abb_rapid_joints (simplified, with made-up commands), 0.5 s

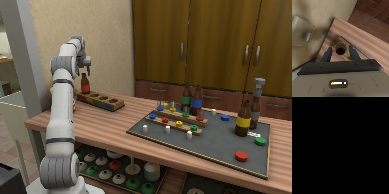R joints -31 37 50 0 71 -1, 676 376 1308, 32 20 -93, 53 -85 0, 54. Torso joints 590. Base. Camera -335 -500 1662, 85 37 -38, 39 -92 -1
MoveAbsJ [-31.3,36.8,50.1,0.4,71.0,-0.5], v10, fine, tool0;
g_MoveTo 54.2;
Set_torso [589.8];
Set_base [0.0,0.0,0.0];

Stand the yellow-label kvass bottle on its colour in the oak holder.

MoveAbsJ [-26.4,30.2,52.0,0.5,75.1,0.0], v200, fine, tool0;
Set_base [-0.1,0.0,0.0];
